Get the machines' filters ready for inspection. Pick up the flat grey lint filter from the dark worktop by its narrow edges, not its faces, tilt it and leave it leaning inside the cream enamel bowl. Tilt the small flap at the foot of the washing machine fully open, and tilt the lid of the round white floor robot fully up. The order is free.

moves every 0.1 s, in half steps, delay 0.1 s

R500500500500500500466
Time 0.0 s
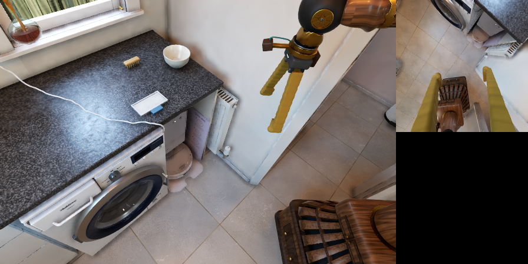C554 R571638373500600500502500600140

R485502505499498502500
R459504513495492504500
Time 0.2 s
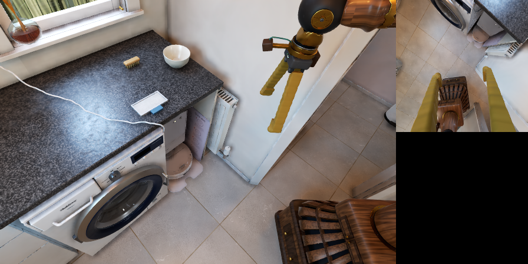C554 R569638374499600500501500600140

R431510524492486505500
R411518534490484508500
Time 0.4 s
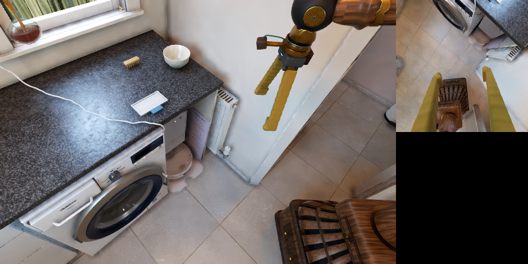C554 R565638375499600498497502600134

R398522540488480512500
R389524547490478513500
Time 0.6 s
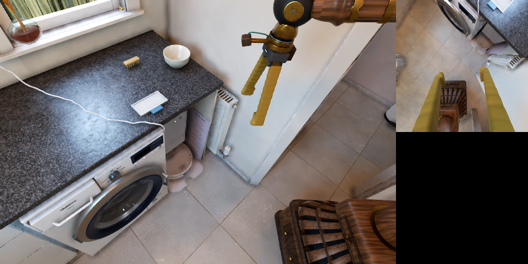C554 R551641381495600492488507599113

R386528552491478515500
R388532553489478517500
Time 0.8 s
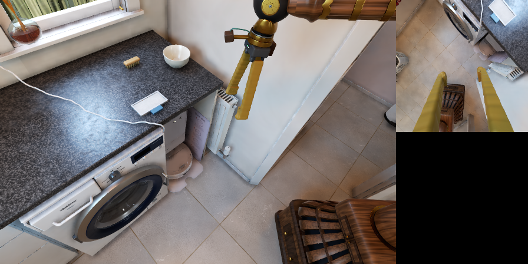C554 R538644387492599488479510597106

R388534556491476518500
R391538559492476521500
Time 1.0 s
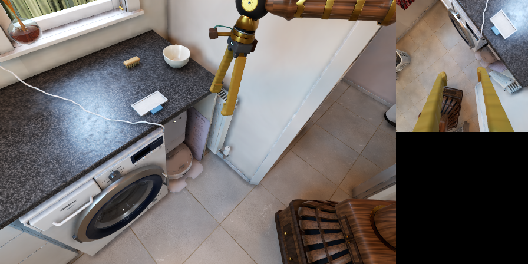C554 R526648393488598483470513594106

R394540561492478521500
R398542566494478522500
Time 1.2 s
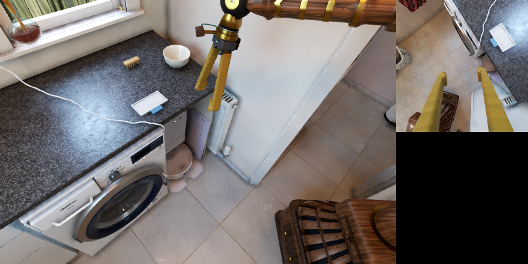C554 R517651398484597480463513592106

R401546568494478525500
R403548569496478526500
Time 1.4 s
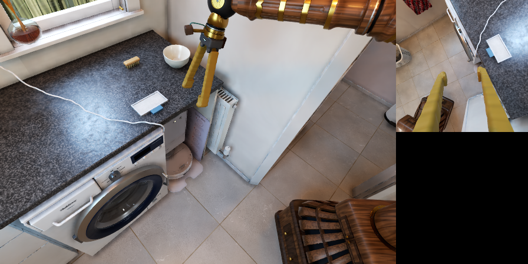C554 R503657407478594474452512587106

R405550573496478526500
R409552575498478527500
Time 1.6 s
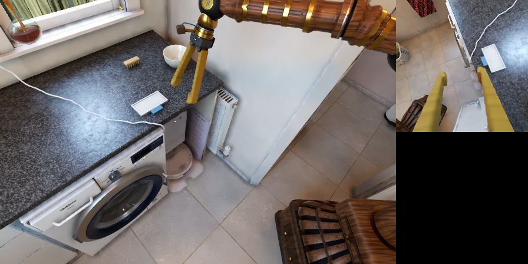C554 R493663415473592471443509582106

R413554573498480527500
R415556565499482525500
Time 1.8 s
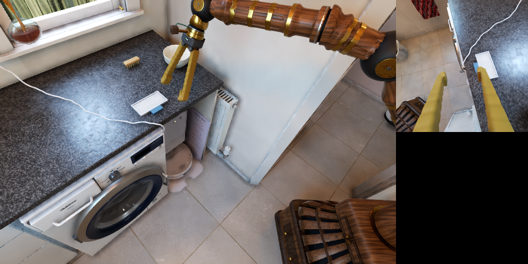C554 R483669424467589468436504577106

R416558552500488519500
R418554538501494514500
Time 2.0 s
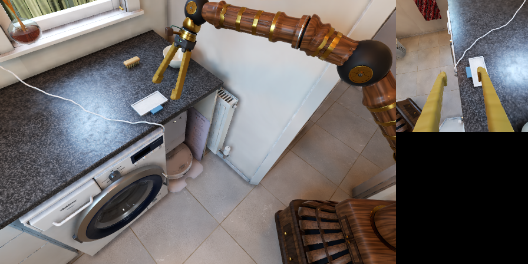C554 R474675430464587466432500573106

R423554523
R428554510500500504500
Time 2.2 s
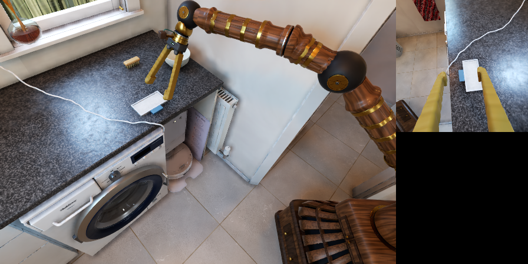C554 R466681433462586465431498572106

R440548503
R458538500
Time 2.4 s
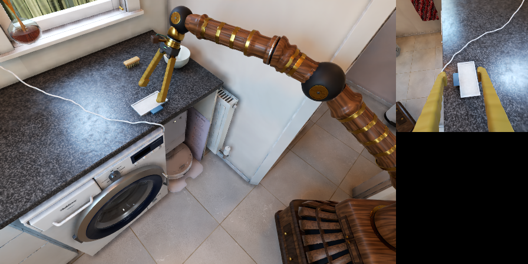C554 R459687433462586465430498572106

R475522499
R488508500
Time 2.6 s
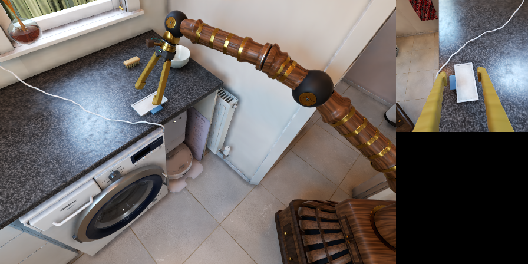C554 R457689433462586465430498572106

hold
hold
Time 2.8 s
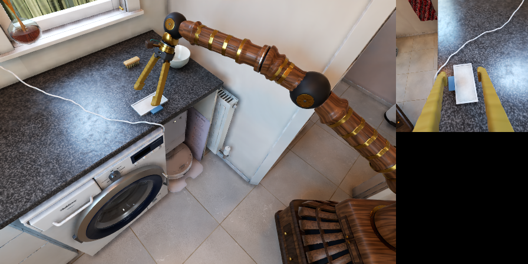C554 R456690433461585465431498572106

hold
hold
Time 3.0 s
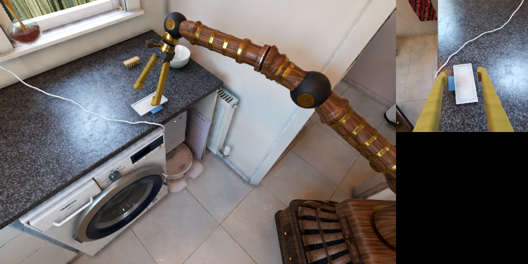C554 R456690433461585465431498572106

hold
R500498500
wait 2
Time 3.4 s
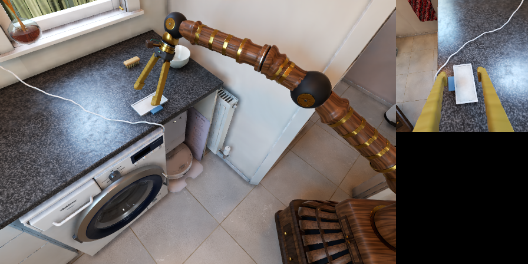C554 R456690433461585465431498572106

R490514494
R478532486498500499500
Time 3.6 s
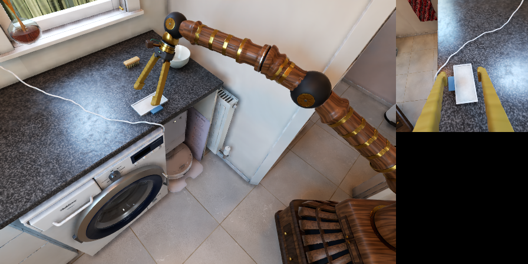C554 R455691433461585465431498572106

R474542481498500496500
R474544481
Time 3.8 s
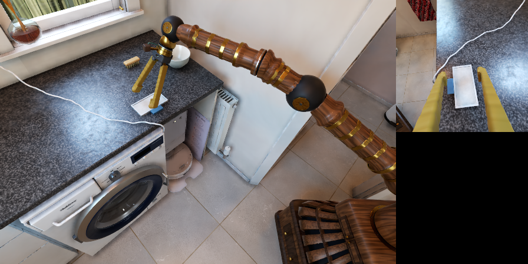C554 R453694431462585465431499572106

R479538485
R485528491
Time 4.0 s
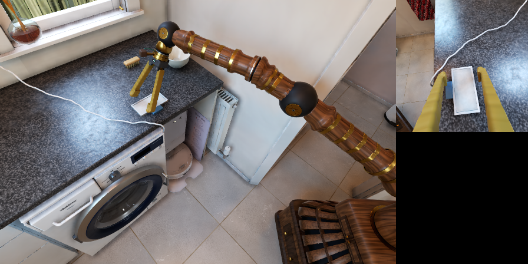C554 R450699429463586465431500572106

R489524491
R491522492
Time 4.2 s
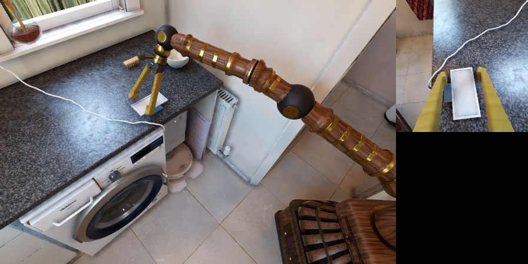C554 R448703428463586464431500572106

R496510495
hold
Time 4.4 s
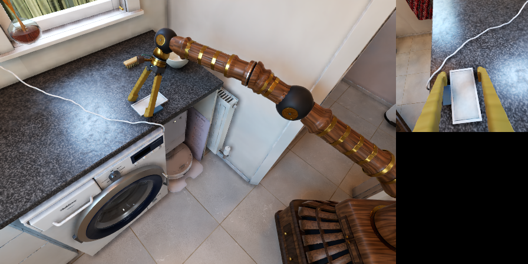C554 R448704427463586464431500572106

R498500499
hold
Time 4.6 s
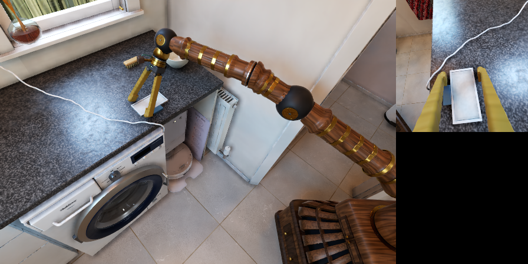C554 R448704427463586464431500572106

hold
R498500499500500500470
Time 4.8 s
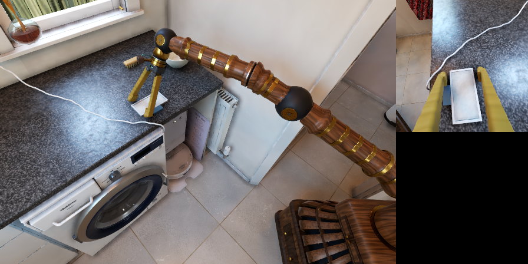C554 R448704427463586464431500572106

hold
hold
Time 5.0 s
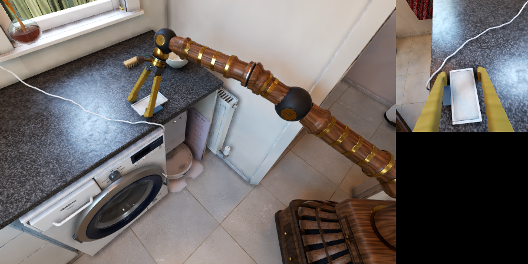C554 R447704427463586464431500572106

hold
hold
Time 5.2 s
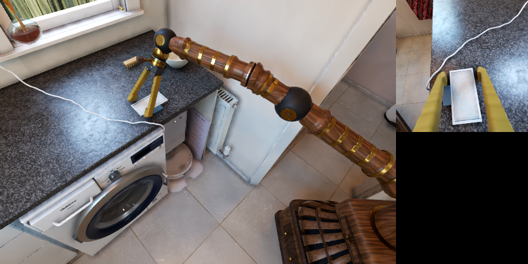C554 R447704427463586464431500572106

hold
hold
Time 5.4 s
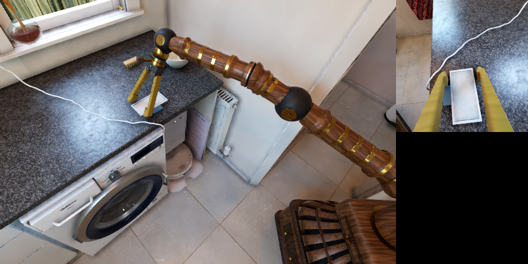C554 R447704427463586464431500572093

hold
hold
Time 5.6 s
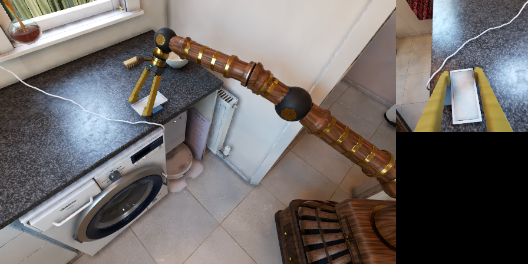C554 R447704427463586464431500572084

hold
R500502500
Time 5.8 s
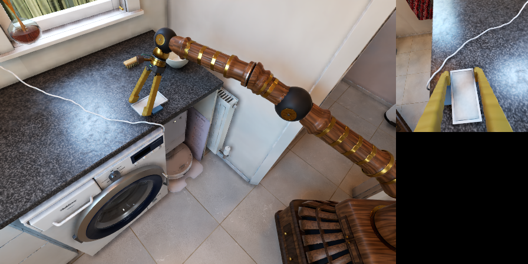C554 R447704427463586464431500572084

R505488503
R513470506502500501490
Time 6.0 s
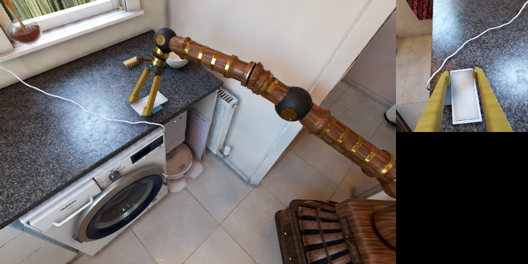C554 R448703427463586464431500572084

R523446509
R528428512502502504500
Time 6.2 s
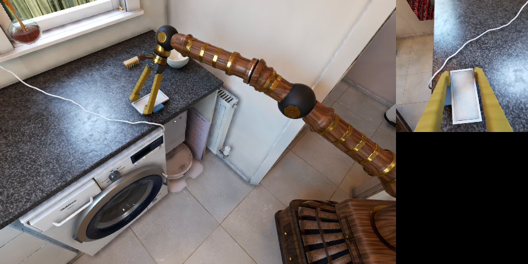C554 R449699428462585464430499572084

R524420522500506507500
R514420530501512510500
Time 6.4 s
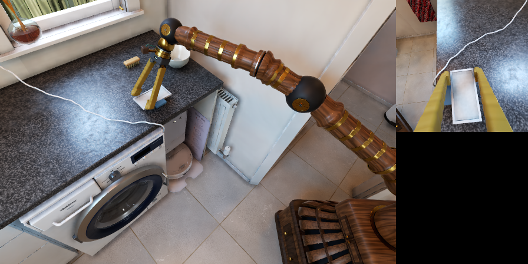C554 R453689431459584465432497573084

R490444539502520513500
R466464547501528517500
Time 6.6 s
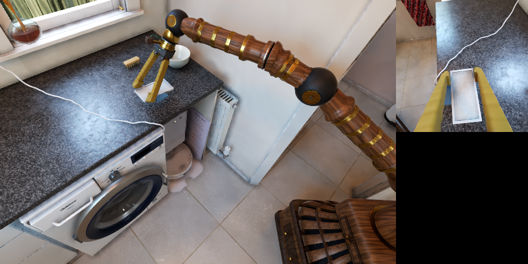C554 R452682435453582469438494578084

R455480554497532520500
R456480560499532521500
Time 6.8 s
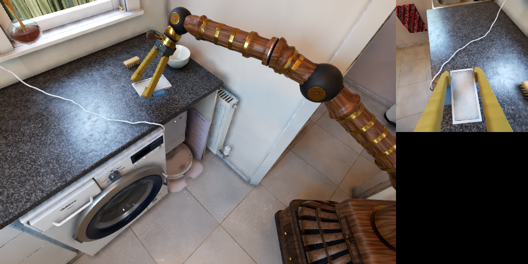C554 R447680441444579473447491585084

R460480565499532521500
R465478565499534521500
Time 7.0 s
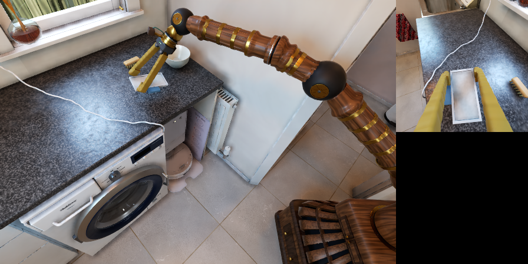C554 R443678448436574480458489590084

R471480567497534520500
R476478570498534518500
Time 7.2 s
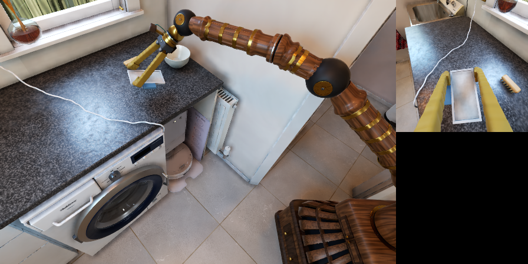C554 R440676453431570485467488594084

R481476573498534518500
R487476574497534520500
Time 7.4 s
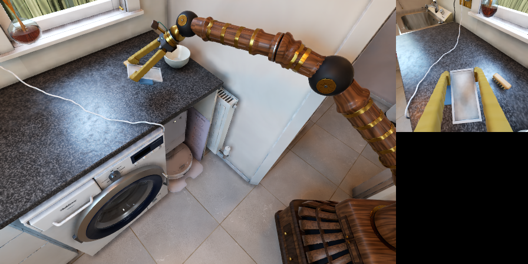C554 R438674461425566493480487597084

R495476577497534520500
R501476578498534518500
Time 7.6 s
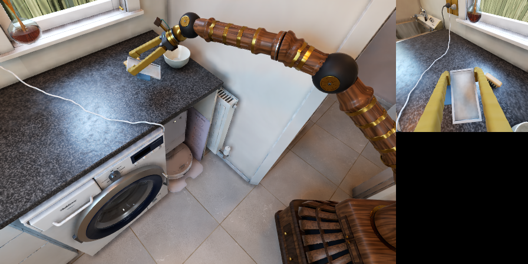C554 R437671471419559504496488599084

R507474580498534518500
R512476580498534518500
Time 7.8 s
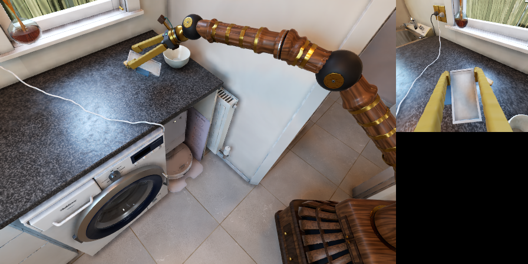C554 R438668480416553513509489599084

R518478582499534516500
R523478580499534516500
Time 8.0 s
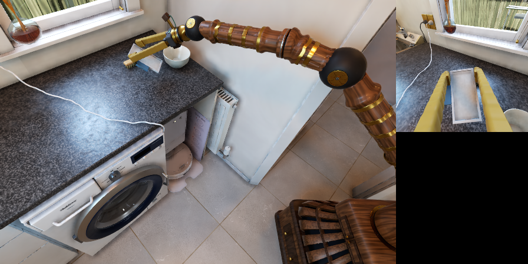C554 R439666489415548523521491597084

R531476580497534517500
R538478580497536517500
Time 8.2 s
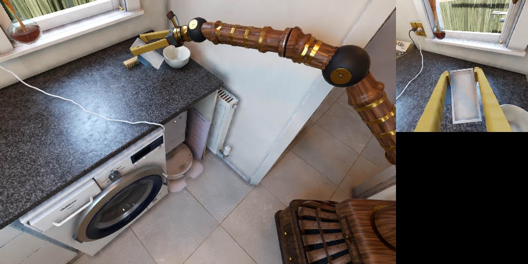C554 R443663498416543532533494594084

R545480579499536516500
R552482579499534516500
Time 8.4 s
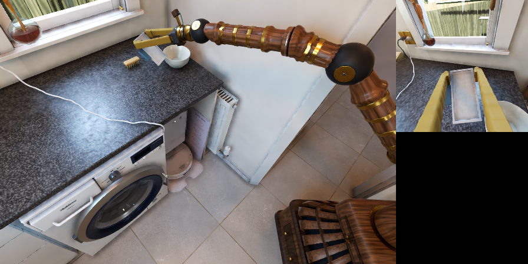C554 R446661504417540540542497591084

R559482579499534516500
R564482575499536516500
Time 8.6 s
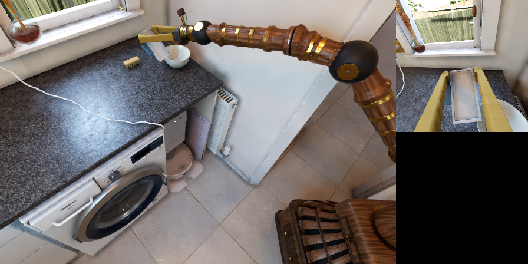C554 R452659513421535550553500585084

R572486570499536516500
R578488567501534514500
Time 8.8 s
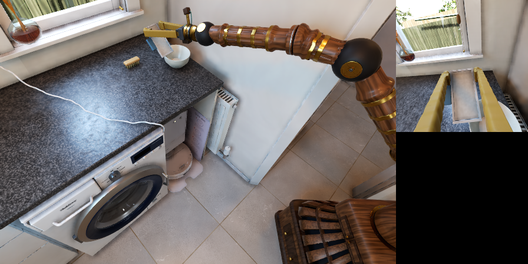C554 R461657523427529562566506575084

R579490563502534513500
R576490556502532513500
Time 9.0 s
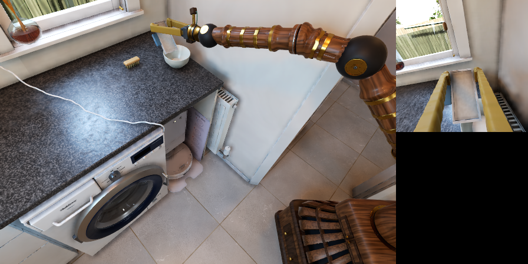C554 R467656529431526568572508569084

R563492543501524510500
R544494527500518507500
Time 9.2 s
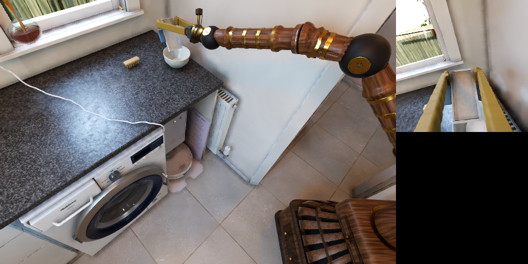C554 R475655535438523575578512562084

R523498512
hold
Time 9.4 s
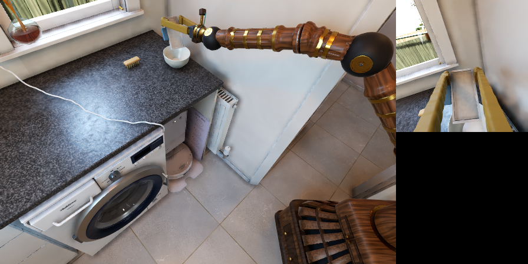C554 R479654537441522578581513557084

hold
R500498500
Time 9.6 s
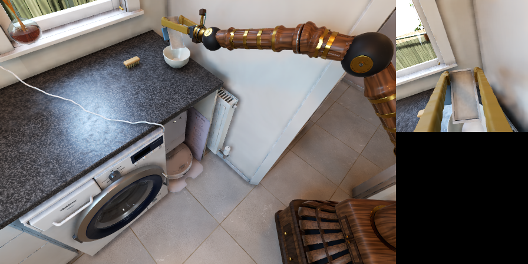C554 R479654537442522578581513557084

R500502500
R501522498502500501500
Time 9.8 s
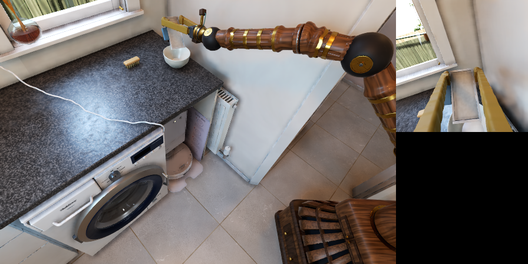C554 R479654537442522578581513557084

R501542498504500500500
R499556497506500501500
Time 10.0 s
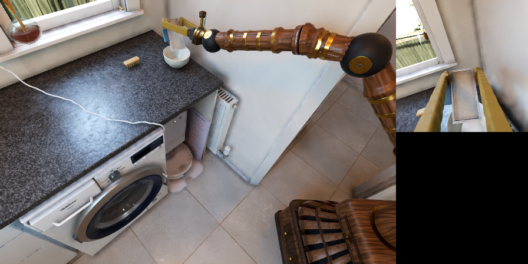C554 R479659537442520579581512557084

R500560496
R500556496503502502500
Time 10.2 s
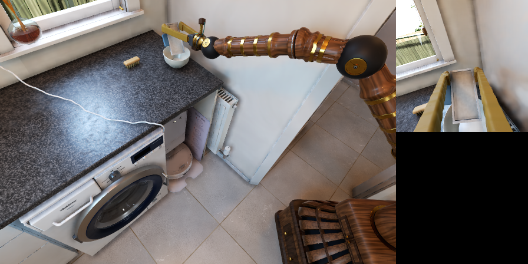C554 R479664536442519579581512557084

R501550498
R500538500500500500500
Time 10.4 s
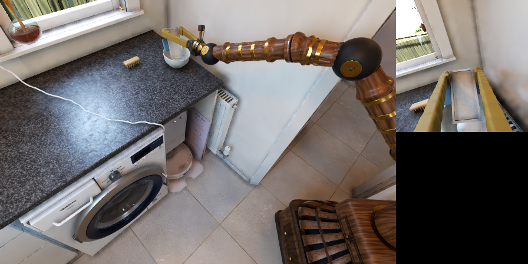C554 R479672536442518580582512557084

R500522500
hold
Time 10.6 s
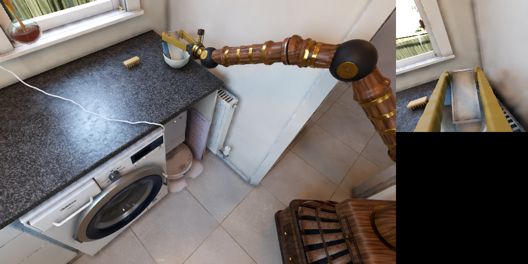C554 R479675536442518579581512557084

R502502501
hold
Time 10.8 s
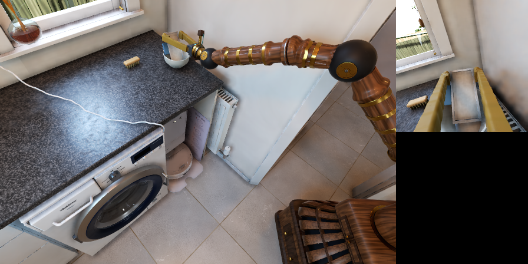C554 R479675536442518579581512557084

hold
R500498500500500500520
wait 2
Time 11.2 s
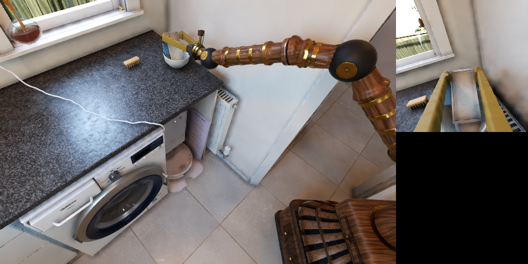C554 R479675536442518579581512557084

hold
hold
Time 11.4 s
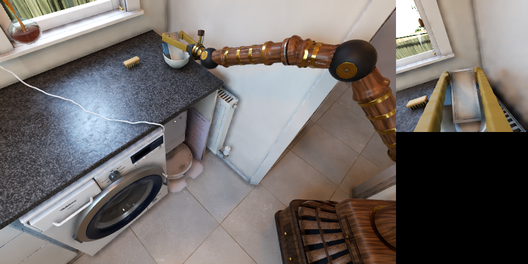C554 R479675536442518579581512557087

hold
hold
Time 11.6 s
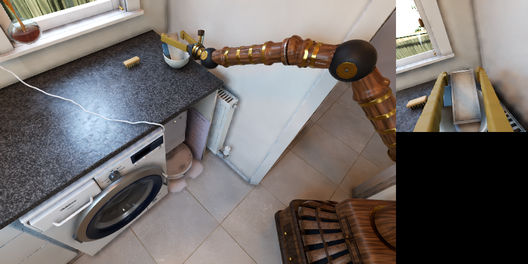C554 R479675536442518579581512557103

hold
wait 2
R514486481
